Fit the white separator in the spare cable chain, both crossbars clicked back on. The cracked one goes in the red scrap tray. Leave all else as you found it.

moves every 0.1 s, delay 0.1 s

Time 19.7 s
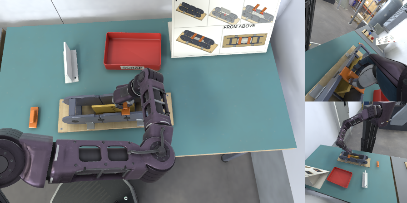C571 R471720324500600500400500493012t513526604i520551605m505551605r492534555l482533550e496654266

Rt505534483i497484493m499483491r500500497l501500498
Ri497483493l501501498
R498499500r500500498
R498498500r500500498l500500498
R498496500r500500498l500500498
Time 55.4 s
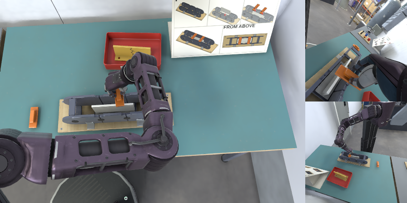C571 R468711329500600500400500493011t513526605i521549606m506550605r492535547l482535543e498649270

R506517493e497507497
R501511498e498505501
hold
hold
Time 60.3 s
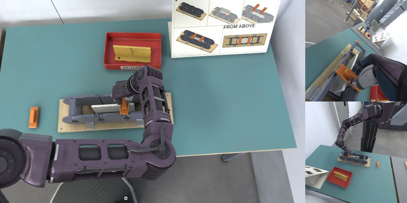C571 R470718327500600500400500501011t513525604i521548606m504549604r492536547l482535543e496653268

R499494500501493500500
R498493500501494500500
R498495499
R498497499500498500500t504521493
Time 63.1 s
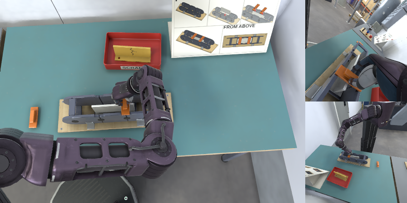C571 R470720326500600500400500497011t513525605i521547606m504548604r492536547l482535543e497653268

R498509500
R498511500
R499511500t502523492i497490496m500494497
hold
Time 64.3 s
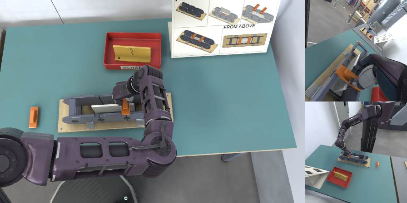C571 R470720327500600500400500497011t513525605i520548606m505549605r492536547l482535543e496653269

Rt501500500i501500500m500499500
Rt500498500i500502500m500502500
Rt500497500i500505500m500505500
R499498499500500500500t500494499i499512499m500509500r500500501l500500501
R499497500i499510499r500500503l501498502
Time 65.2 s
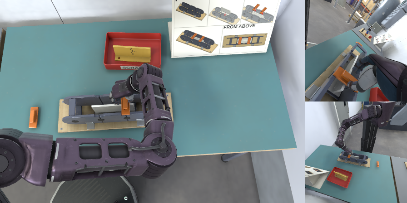C571 R469715327500600500400500497028t513518605i520559606m505558605r492535552l482533547e497651268

R464484497r500500502l500500502e502494502
R452487497500499500500e500498506
R443491496l500500501e495511507
R439494496l500500501e491518512
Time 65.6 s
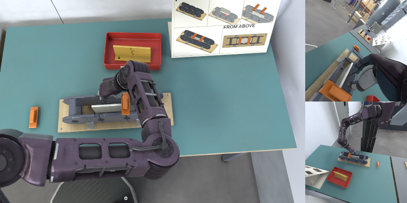C571 R458710326500600500400500497026t513519604i520559606m505558605r492534555l482533549e498649268

R438498496r500499500
R438500496
R438503496500499501500
R438504496
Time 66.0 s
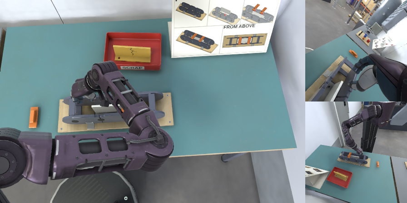C571 R436709324501600500400501496026t513519604i520559606m505558605r492534555l482533550e495655274

R438507496
R439509497e478514539
R439513496500499500500e472519537
R441516496e465528529
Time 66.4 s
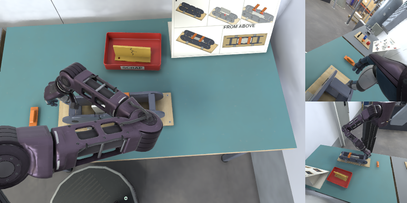C571 R413711323500600500400500495026t513520604i520559606m505558605r492533555l482533550e488660288

R442520496
R444524496
R449528496
R454532497501499501500
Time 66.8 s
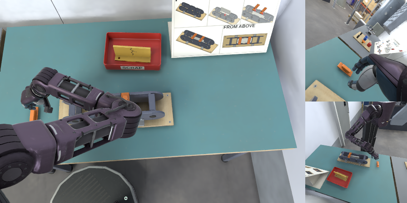C571 R389719322500600500400500494026t513520604i520559606m505558605r492533555l482533550e469675297

R466534497
R475534498
R486530498
R493525499
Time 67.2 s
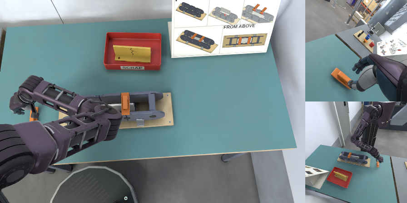C571 R378730321500600500400500493026t513520604i520559606m505558605r492533555l482533550e460682296

R498515499
R499507499
hold
hold
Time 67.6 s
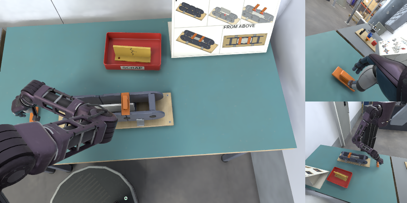C571 R376737321500600500400500493026t513520604i520559606m505558605r492533555l482533550e457684295

hold
hold
hold
R500500499
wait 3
R500507499
R500514498t500505500i500494500m501496501
R500517498
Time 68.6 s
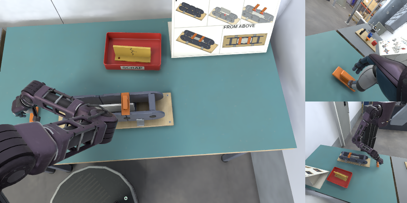C571 R376739321500600500400500493026t513520604i520559606m505558605r492533555l482533550e457685294

R499513498t500505500i500494499m500495500
R499508499t500504500i500493500m500494500
Rt500504500m500494500
Rt500502500i500499500m500495500
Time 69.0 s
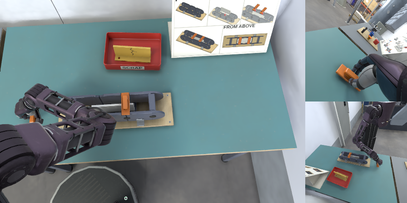C571 R376743320499600500400500493015t513525604i520552605m505553605r492533555l482533550e456685293

Rt500504499i500497499m500498499
Rt501512496i499494497m499496497r500501499l500500499
Rt502519493i499490496m499492495r500500497l501500498
R500497500t502520493i498490496m499491495
R499493500m500491496l501501498e501500499
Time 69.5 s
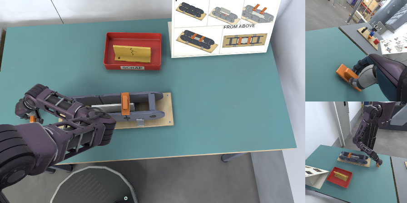C571 R376743320500600500400500493011t513526604i520550605m505550605r492534553l482533549e456685293

R500486499r500500498l501500498e503499500
R501479499r500500498l500500498
R505468500r500500498l500500498
R510459500
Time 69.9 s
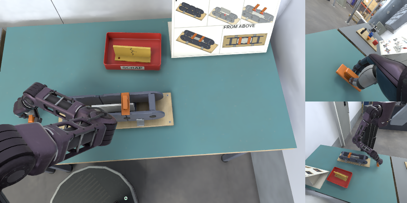C571 R376739320500600500400500493011t513526604i520550605m506550605r492534551l483533547e457685293

R520453501r500500498l500500498
R530452501
R541456502e542464506
R548462502r499501499l500501499e546459500
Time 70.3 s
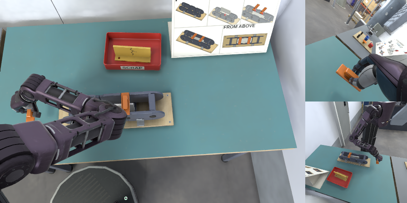C571 R383722321499600501400500494011t513527604i520550605m506550605r492533549l482533544e467677297

R553470503e546456493
R557476503e544455485
R559483504e538462475
R560489504r500501499l500501499e532472466
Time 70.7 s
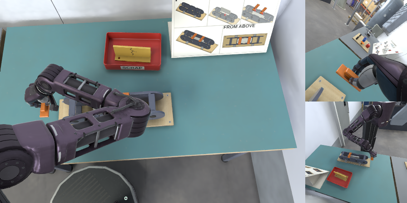C571 R406709322499600501400499493011t513527604i520550605m506550605r491534548l482534544e488658292

R561495504e523483461
R562499505e514497456
R559505505500500499500e508502461
R554510504e505502470
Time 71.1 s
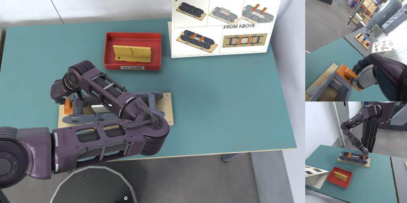C571 R428707324499600501400499493011t513527604i520550605m506550605r492535547l482535543e494655276

R544515503
R535518503
R522519502
R511517501
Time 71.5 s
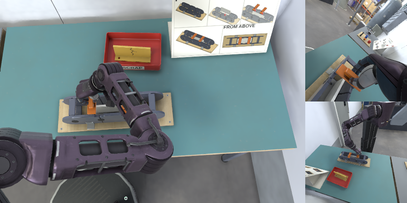C571 R443712325499600500400499493011t513527604i520550605m506550605r492535547l482535543e495655271

R503511500
hold
hold
R498500500
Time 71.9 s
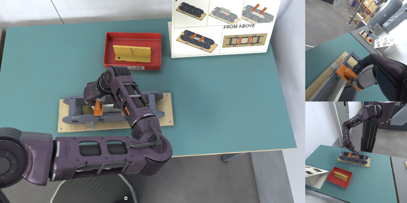C571 R446716325500600500400500493011t513527604i520550605m506550605r492535547l482535543e494657270

hold
R498501500
R497503499
R498505499
R500505499
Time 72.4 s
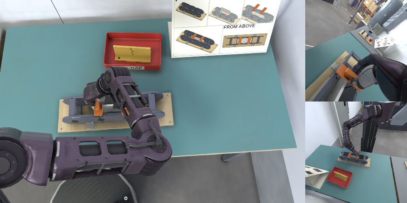C571 R446717325500600500400500493011t513527604i520550605m506550605r492535547l482535543e494657270

R500503500
R498501502
R496501502
R495501500
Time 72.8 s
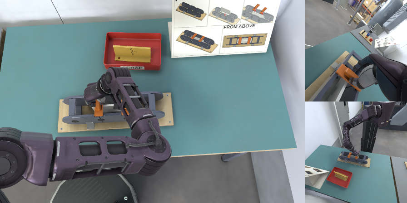C571 R446718325500600500400500493011t513527604i520550605m506550605r492535547l482535543e494658271

R496501497
R498500495
R500500496
R501500500
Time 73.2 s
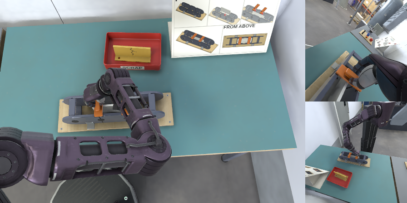C571 R446719324500600501400500493011t513526604i519550605m506550605r492535547l482535543e494658270

R501501502
R499501503
R496501502
R495500500
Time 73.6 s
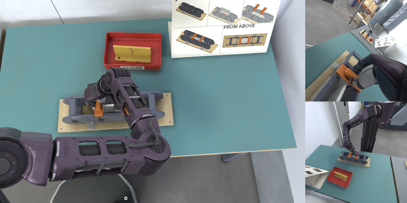C571 R446719325500600500400500493011t513526604i519550605m506550605r492535547l482535543e494658271

R496500497
R499500496
R499502497
R499505499
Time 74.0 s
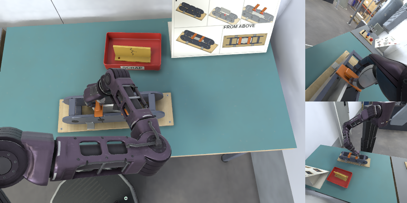C571 R446719324500600501400500493011t513526604i519550605m506550605r492535547l482535543e494658270

R499507501
R499508500
R499510499
R499511499
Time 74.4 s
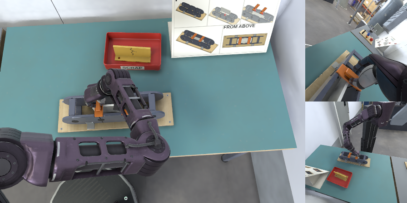C571 R446720325500600501400500493011t513526604i519549605m506549605r492535547l482535543e493659271

hold
hold
R499506499
R499499499
R499496499
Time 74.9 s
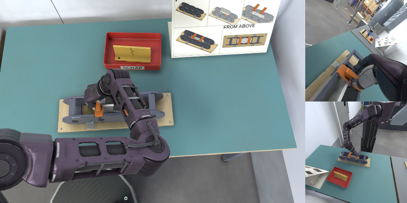C571 R446721325500600501400500493011t512526604i519549605m505549605r492535547l482535543e493659271

R499495499
hold
hold
R498497499
Rt501514496i499492498m499493497r500501500
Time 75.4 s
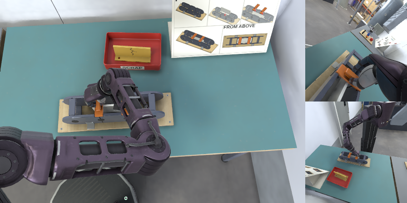C571 R446720325500600500400500493012t513526605i520550606m505550605r492535547l482535543e493658270

R498498499t500505499i500497499m500498499
R498499499t500499500i500501500m500501500r500499500
Rt500497500i500504500m500503500r500499500
R499499499t500496500i500506500m500505500
R499498500t501495499i500508500m500508500r500500503l500499503
R499497500t500497500i500505500m500506500r500499503
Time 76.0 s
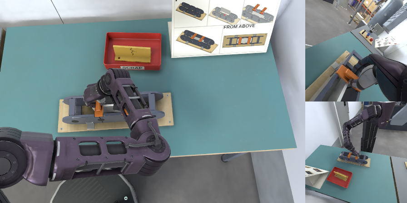C571 R446720325500600500400500493018t512522605i520553605m505553605r492535547l482535543e493658270

R499491500i500503500r500501504l500498505
R499484498t500496500i500505500m500505500r500499505l500500503
R499476494t500486500i500515500m500515500l500500503
R499472487
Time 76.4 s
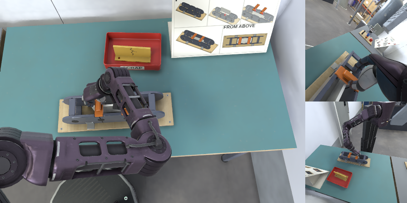C571 R446717325500600501400500493028t512519605i520559605m505559605r492535552l482533547e494657270

R500467479r500500502
R501463473l501499502
R501464471
R500467472l501500501
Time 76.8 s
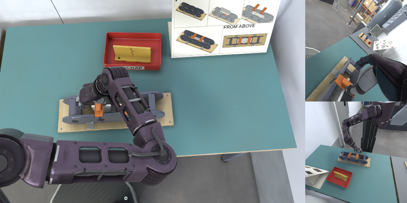C571 R446703317500600501400500493055t512506605i520573605m505573605r492534555l482533550e498650260

R500472475e500494474
R500477480e497500478
R499486488e497503486
R499494495
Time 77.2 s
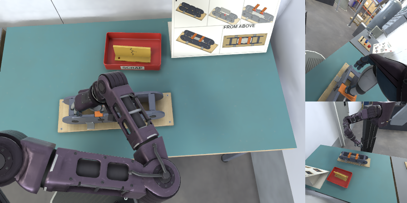C571 R447693308500600501400500493055t512505605i520573605m505573605r492534556l482533550e497649252

hold
hold
R498500500500500499500
hold
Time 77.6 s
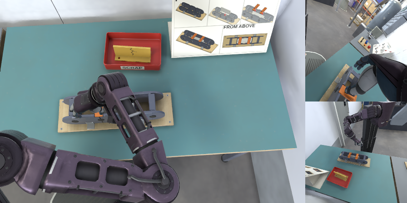C571 R447692307500600501400500493055t512505605i520573605m505573605r492534556l482533550e497649251

hold
hold
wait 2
R497500501
hold
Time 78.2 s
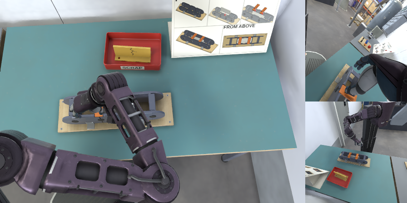C571 R447692307501600501400501493055t512505605i520573605m505573605r492534556l482533550e497648252

hold
hold
hold
hold
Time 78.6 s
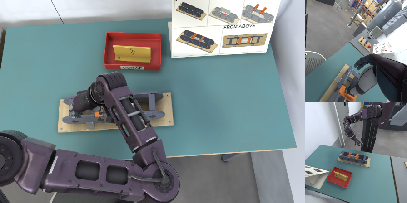C571 R447692307501600501400501493055t512505605i520573605m505573605r492534556l482533550e497649252

hold
hold
hold
hold
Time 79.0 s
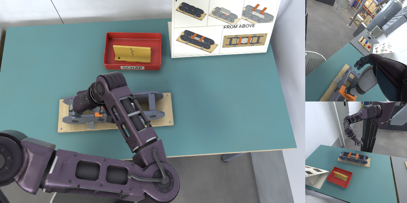C571 R447692307501600501400501493055t512505605i520573605m505573605r492534556l482533550e497649252

done
